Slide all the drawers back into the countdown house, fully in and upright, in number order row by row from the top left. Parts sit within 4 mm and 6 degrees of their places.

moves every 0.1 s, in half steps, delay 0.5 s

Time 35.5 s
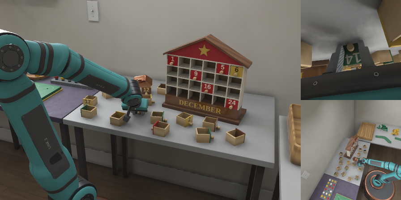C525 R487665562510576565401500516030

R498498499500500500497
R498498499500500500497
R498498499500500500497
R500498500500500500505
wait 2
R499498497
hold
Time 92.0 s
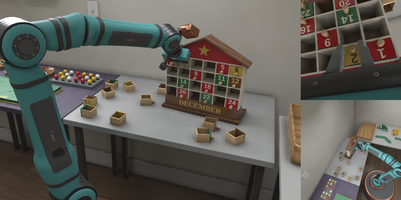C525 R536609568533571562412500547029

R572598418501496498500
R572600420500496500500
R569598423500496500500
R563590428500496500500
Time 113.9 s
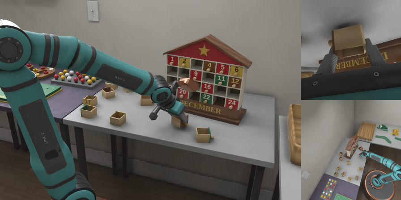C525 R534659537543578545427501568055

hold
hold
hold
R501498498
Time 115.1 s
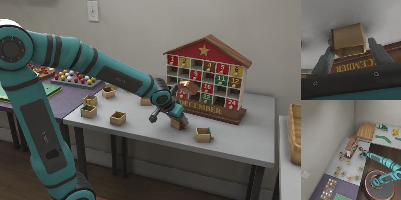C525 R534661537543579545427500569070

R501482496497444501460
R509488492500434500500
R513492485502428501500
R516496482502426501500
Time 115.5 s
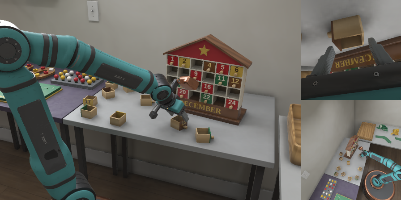C525 R534654537539579547423500564070

R516498482502426501500
R516498482504426501500
R516498482506426502500
R517500480506426502500
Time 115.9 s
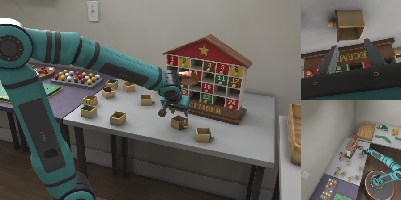C525 R534651536521580557406500533032

R517500478503426503500
R517502478503428503500
R519502479503432503500
R514502481503446503500
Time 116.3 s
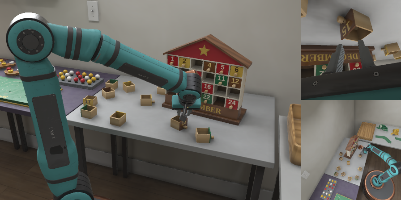C525 R537650533496579561400501493030

R511500487501462504500
R503498490499480502500
hold
hold
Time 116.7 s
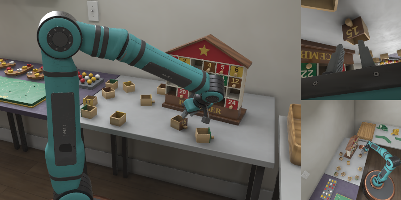C525 R541650530468577555414501449030

hold
hold
hold
hold
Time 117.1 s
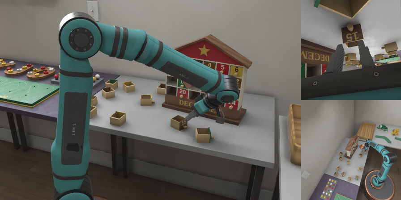C525 R544651527453575546431500428030

R496498501
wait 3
R493516502
R486534506
R482550509
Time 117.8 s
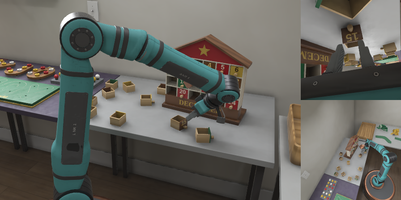C525 R543651527453576545431500428030

R482552509
R485548508
R487538508
R490526505
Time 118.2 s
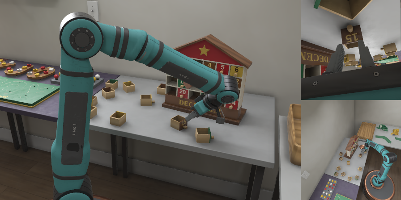C525 R543653527453576545431500428030

R492516504
hold
hold
hold
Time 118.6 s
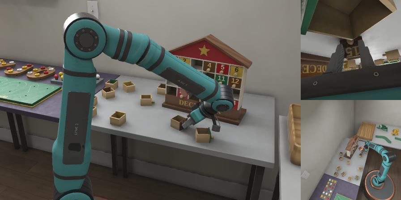C525 R540663529453576545431500428030

R498498499500500500480
hold
hold
hold
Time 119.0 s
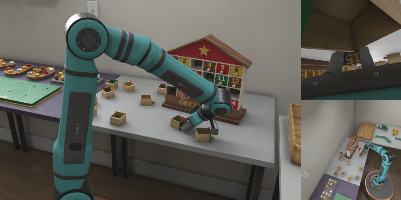C525 R539665530453576545431500428030

hold
R498498499500500500497
R498498499500500500497
R498498499500500500497
R498498499500500500505
hold
R501486498
R501468496500502500500
R502448501500510500500
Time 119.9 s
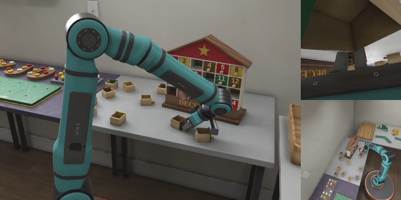C525 R539665530452575545431500427013

R502436507501524498500
R503436518499542497500
R500442525499556497500
R500450532498566499500
R500452534501570498500
R500452534501572498500
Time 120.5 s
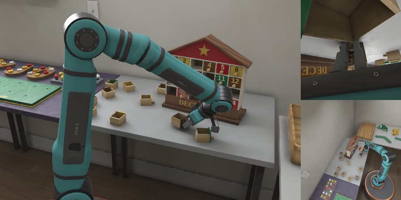C525 R540661529453575546430500429012

R500454534501572498500
R500456534501572498500
R500458534503572499500
R500458532505570497500
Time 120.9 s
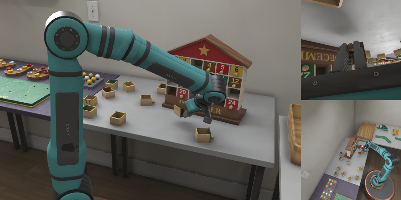C525 R540651534470576557411499454012

R499462529505564497500
R500468525505554497500
R500476519503540497500
R501484511503526497500
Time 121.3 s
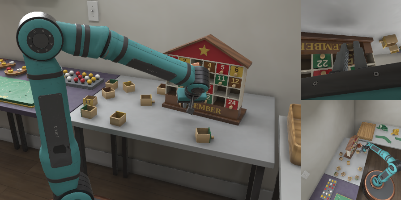C525 R541642541501577564400499503012

hold
R498496499
R498498499
hold
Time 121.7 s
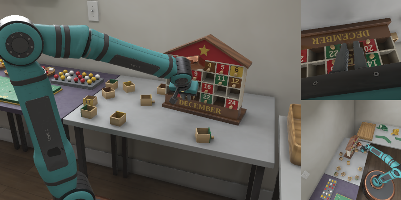C525 R541636546526575561409499540012

R498498499
R502498507
R510498522
R518498535
